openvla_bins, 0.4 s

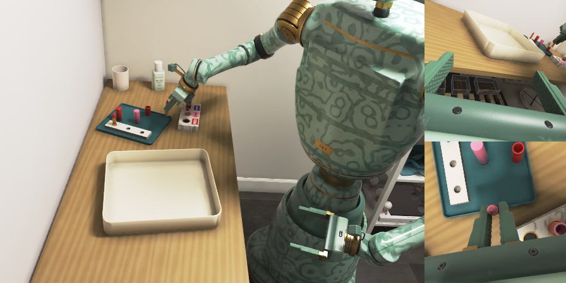R -164 -129 1502, -58 54 60, 31 -54 78, 12. L 232 233 1079, -94 -21 26, 33 -68 65, 110. Camera 904, 9 -80 -59

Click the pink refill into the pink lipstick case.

187 104 156 127 138 135 19 128 128 128 128 128 128 255
